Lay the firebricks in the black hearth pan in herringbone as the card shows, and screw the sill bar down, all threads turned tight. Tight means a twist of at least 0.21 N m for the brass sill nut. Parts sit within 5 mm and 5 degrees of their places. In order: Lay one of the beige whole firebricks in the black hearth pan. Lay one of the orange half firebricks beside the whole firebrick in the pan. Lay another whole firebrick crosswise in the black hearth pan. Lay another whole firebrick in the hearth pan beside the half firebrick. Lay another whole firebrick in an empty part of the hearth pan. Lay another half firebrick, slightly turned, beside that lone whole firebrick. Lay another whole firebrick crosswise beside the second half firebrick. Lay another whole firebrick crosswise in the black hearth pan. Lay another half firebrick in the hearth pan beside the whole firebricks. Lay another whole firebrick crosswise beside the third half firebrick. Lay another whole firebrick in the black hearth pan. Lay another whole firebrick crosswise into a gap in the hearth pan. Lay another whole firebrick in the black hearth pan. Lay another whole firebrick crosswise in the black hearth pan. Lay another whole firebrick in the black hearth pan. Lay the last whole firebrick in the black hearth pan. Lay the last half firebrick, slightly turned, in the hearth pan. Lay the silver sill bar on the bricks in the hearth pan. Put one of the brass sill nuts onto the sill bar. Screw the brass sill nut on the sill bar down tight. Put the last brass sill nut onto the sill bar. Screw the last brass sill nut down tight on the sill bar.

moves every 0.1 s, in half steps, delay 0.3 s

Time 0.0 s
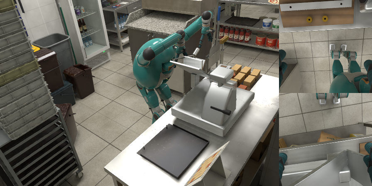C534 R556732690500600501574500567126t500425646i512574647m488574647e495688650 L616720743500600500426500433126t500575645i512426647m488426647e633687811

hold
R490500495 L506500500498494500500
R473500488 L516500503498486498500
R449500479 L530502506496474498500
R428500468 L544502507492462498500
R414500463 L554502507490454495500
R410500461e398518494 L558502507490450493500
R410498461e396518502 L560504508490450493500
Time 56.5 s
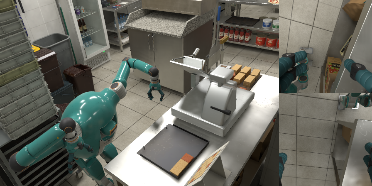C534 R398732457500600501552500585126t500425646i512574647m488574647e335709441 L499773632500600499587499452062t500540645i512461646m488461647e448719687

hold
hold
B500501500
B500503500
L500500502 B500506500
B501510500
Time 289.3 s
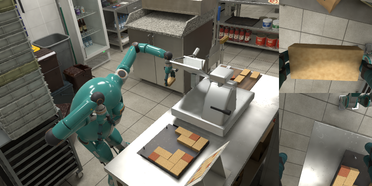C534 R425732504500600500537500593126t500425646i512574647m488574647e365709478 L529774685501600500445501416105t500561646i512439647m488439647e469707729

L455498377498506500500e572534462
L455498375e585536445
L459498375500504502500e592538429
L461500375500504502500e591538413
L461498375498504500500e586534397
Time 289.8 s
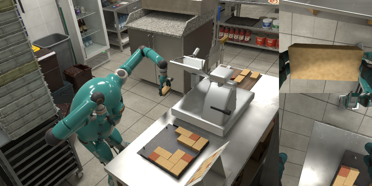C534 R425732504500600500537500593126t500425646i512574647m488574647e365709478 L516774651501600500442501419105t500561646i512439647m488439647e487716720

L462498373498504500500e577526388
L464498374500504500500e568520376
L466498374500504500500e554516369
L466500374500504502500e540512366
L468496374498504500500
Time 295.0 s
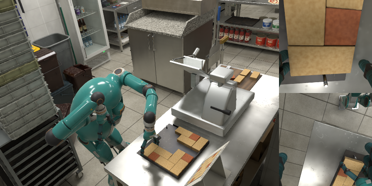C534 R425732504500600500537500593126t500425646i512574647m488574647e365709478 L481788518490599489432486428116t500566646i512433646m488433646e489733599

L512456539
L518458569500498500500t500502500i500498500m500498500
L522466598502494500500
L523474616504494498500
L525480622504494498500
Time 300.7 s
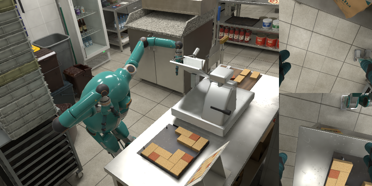C534 R430732525500600500545500589126t500425646i512574647m488574647e368709505 L560771729500600500455500411120t500569645i512432646m488433647e488704747

B505534484
B506534484
B506535483
L502500498 B506536482
B506537482
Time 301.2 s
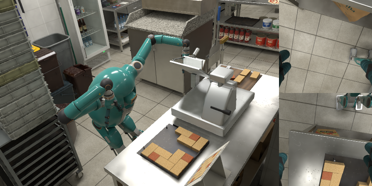C534 R434732539500600500550500586126t500425646i512574647m488574647e371709523 L576771735500600500450500413120t500569645i512432646m488433647e505704757

B506538482
B507539482
B507539481
B507539481
B506540481
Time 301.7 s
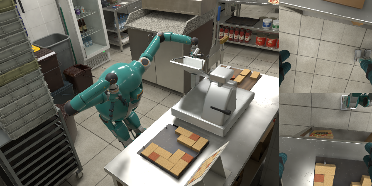C534 R440732555500600500556500583126t500425646i512574647m488574647e376709542 L596771739500600500444500417120t500569645i512432646m488433647e527704767

B506540481
B507540481
B507540481
B507540481
B506539481
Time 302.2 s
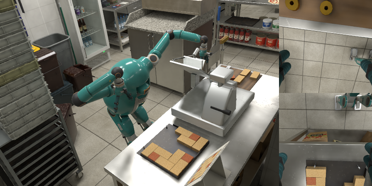C534 R447732570500600500562500578126t500425646i512574647m488574647e382709563 L616771743500600500438500421120t500569645i512432646m488433647e549704775

B506538481
B506538482
B507538482
B507537482
B506537483
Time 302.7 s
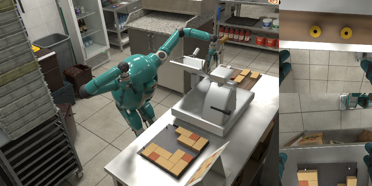C534 R456732585500600501568500574126t500425646i512574647m488574647e390709583 L637771745500600500433500426120t500569645i512432646m488433647e572704783

B505536483
B505534483
B506533484
B506532485
B505531485
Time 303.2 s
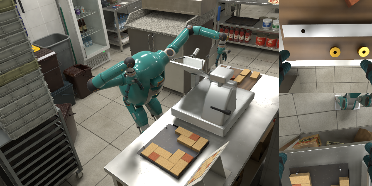C534 R465732599500600500572500569126t500425646i512574647m488574647e399709600 L656771746500600500428500431120t500569645i512432646m488433647e594704788

B505529486
B504528487
B504526488
B504525488
B504523489
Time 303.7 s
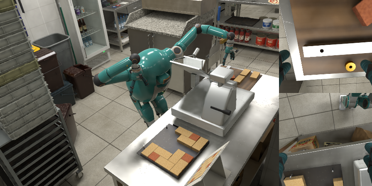C534 R473732609500600501576500565126t500425646i512574647m488574647e407709615 L672771746500600500424500435120t500569645i512432646m488433647e612704791

B503522490
B503520490
B503518491
B503516492
B502514494
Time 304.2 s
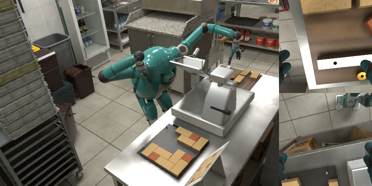C534 R479732617500600501579500562126t500425646i512574647m488574647e414709625 L684771745500600500421500438120t500569645i512432646m488433647e626704792

B502511495
B502509495
B501508496
B500506497
B500504498
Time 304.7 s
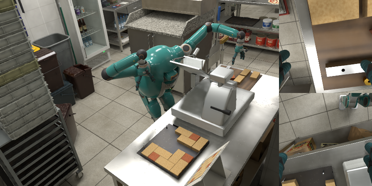C534 R483732621500600500580500560126t500425646i512574647m488574647e418709631 L691771744500600500420500440120t500569645i512432646m488433647e634704793

hold
hold
hold
hold
hold
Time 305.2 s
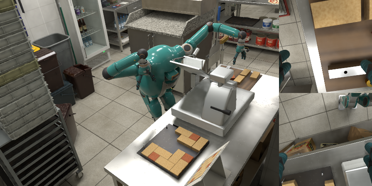C534 R484732622500600501581500559126t500425646i512574647m488574647e419709632 L692771744500600500419500441120t500569645i512432646m488433647e636704793

L511502485500498500500
L524502465500494500500
L540506442500490500500
L553508425500484500500
L559510413500480500500
L564512410500480500500
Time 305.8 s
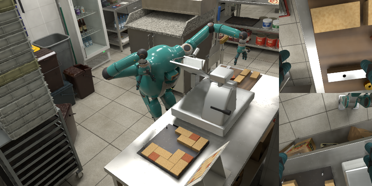C534 R484732622500600501581500559126t500425646i512574647m488574647e419709632 L696771739500600500421500438120t500569645i512432646m488433647e642709787

L563512412500482500500
L557512419502482500500
L544510439502486498500
L530506460500492498500
L515502481
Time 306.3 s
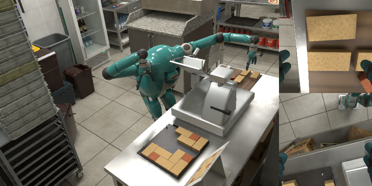C534 R484732622500600500581500559126t500425646i512574647m488574647e419709632 L713774715499600499434499425119t500569645i512432646m488433647e656725758

hold
hold
hold
L500516502500498498500
L500534504
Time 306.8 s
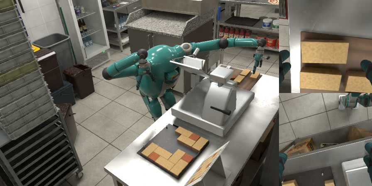C534 R484732622500600500581500559126t500425646i512574647m488574647e419709632 L718775708499600500438499422119t500569645i512432646m488433647e656726748

L498548504500498500500
L498554504500498500500
L498548502500498500500
L500536502
L500522500
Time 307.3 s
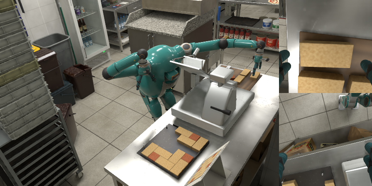C534 R484732622500600501581500559126t500425646i512574647m488574647e419709632 L718783708500600500439500421119t500569645i512432646m488433647e656730751

L498512500t500495500i500505500m500504500
Lt500494500m500505500
L500502500i500505500m500505500
Lt500501500i500505500m500505500
Li500505500m500505500
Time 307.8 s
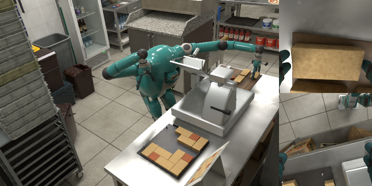C534 R484732622500600501581500559126t500425646i512574647m488574647e419709632 L717791709500600500439500420115t500566645i512435647m488434647e656732752

Li500501500m500505500
L500500498t500489502i500507501m500507501
Lt500476503i500515502m500514502
L500496498t500467502i500524502m500522502
L500480500m500523502
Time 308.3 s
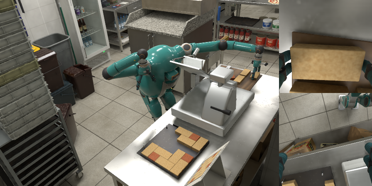C534 R484732622500600501581500559126t500425646i512574647m488574647e419709632 L718791709500600500439500420110t500567645i512440646m488440647e656733752

L498462502t500469500i500526500m500526500
L486446505500496500500i500526500
L467438512500490500500e495462542
L443444523500482500500i500525501m500524501e487454575
L420454533500476500500t500472501i500522501m500522501
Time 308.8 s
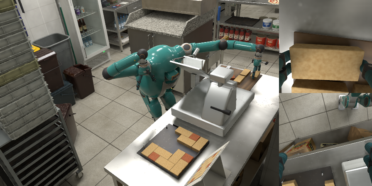C534 R484732622500600501581500559126t500425646i512574647m488574647e419709632 L717786709500600500440500420105t500563646i512441647m488441647e656730754

L404460536500472500500t500474501i500521501m500520501
L398460538500470502500t500476501i500520501m500519501
L396462538500470502500i500519501
L395462540500470502500t500477502i500518501m500518501
L395464540500470502500t500478502m500517501
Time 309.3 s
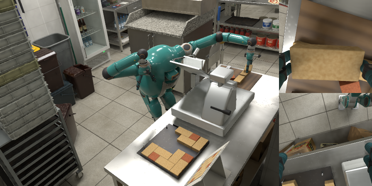C534 R484732622500600501581500559126t500425646i512574647m488574647e419708633 L697772716501600500457500410105t500563646i512441647m488441647e649716777

L393466540500470502500i500517501e440454563
L393466540500470502500e436460558
L395468540500470502500
L398472538500472502500t500479502
L404474536500474502500
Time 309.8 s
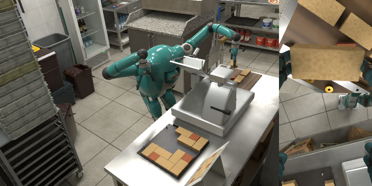C534 R484732622500600501581500559126t500425646i512574647m488574647e419709632 L668763727501600500484500401106t500563645i512441647m488441647e633701796

L424480529500480502500
L447486519500486502500
L473492508
L492496504
hold
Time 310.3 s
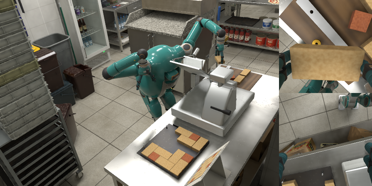C534 R484732622500600501581500559126t500425646i512574647m488574647e419709632 L643757737501600500507500400106t500563645i512441647m488441647e616694807

hold
hold
B500498501
B499495504
B498491508
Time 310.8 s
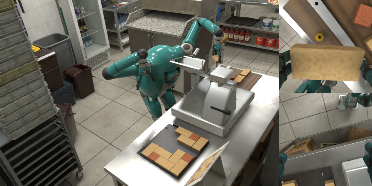C534 R484732622500600501581500559126t500425646i512574647m488574647e419709632 L641756737500600500509500400106t500564645i512441647m488441647e615694807

B498486512
B497482515
B496479518
B496475521
B496472524
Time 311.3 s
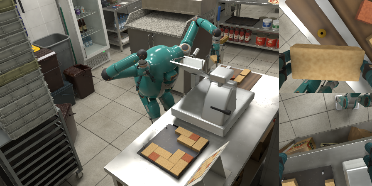C534 R482732618500600500579500562126t500425646i512574647m488574647e417709626 L636756739500600500513500401106t500564645i512441647m488441647e607694808

L498496498 B495470526
B495467528
B495465529
B495464530
B495463531
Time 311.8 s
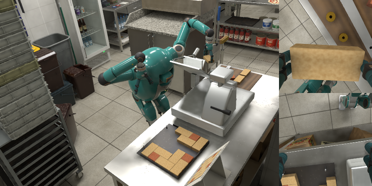C534 R479732608500600500572500569126t500425646i512574647m488574647e413709610 L620756743500600500522500402106t500564645i512441647m488441647e585694808

B494463532
B494463532
B495463531
B495464531
B495466529
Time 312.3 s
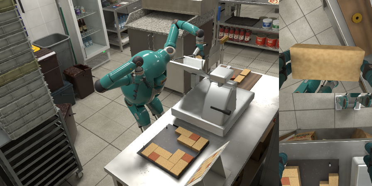C534 R476732594500600501564500577126t500425646i512574647m488574647e411709588 L600756745500600500533500406106t500564645i512441647m488441647e557694806

B495468527
B495470526
B496473524
B496476520
B496480517
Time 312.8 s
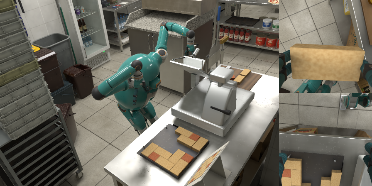C534 R475732581500600501555500584126t500425646i512574647m488574647e411709568 L581756744500600500544500410106t500564645i512441647m488441647e532694801

B497483514
B498487511
B499491508
B499495504
hold
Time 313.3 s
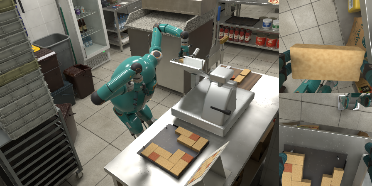C534 R474732574500600501549500587126t500425646i512574647m488574647e411709557 L571756743500600500549500413106t500564645i512441647m488441647e518694796

B500498500
B500495500
B500492500
B499489500
B499486500
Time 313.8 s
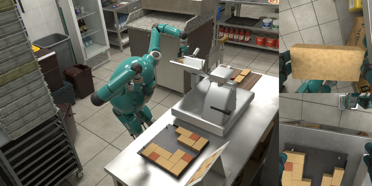C534 R474732573500600500549500587126t500425646i512574647m488574647e411709554 L569756743500600500550500413106t500564645i512441647m488441647e516694795

B499484500
B499482500
B499480501
B499477501
B499475500
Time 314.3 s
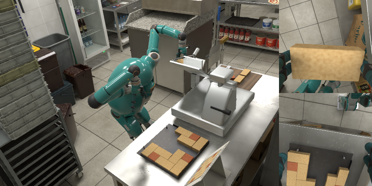C534 R470732566500600500549500587126t500425646i512574647m488574647e407709548 L565756736500600500550500413106t500564645i512441647m488441647e512694788

B499473500
B499471500
B499469500
B498468500
B498467500
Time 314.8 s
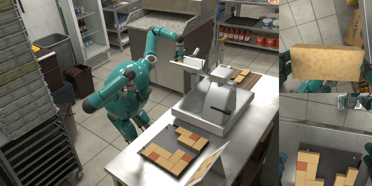C534 R463732554500600500549500587126t500425646i512574647m488574647e400709536 L558756724500600500550500413106t500564645i512441647m488441647e504694776

B498465500
B498464500
B498463500
B498462500
B498461501
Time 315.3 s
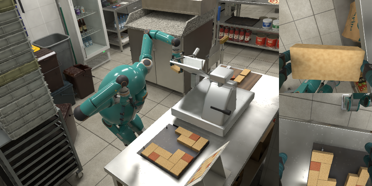C534 R453732538500600500549500587126t500425646i512574647m488574647e390709520 L548756708500600500550500413106t500564645i512441647m488441647e494694760

B499461501
B499461500
B498461500
B498461500
B498461500
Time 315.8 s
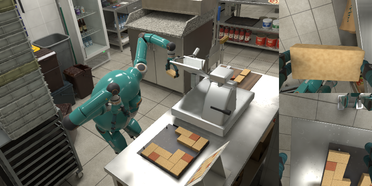C534 R442732519500600500548500587126t500425646i512574647m488574647e379709501 L536756690500600500550500413106t500564645i512441647m488441647e483694742

B498461500
B498462500
B498464500
B498465500
B498466501
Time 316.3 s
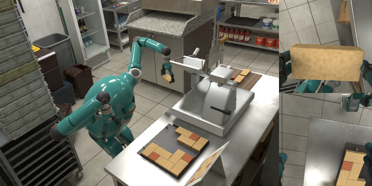C534 R430732501500600500548500587126t500425646i512574647m488574647e367709483 L525756671500600500550500413106t500564645i512441647m488441647e472694724

B499467501
B499468500
B499470500
B498472500
B498474500
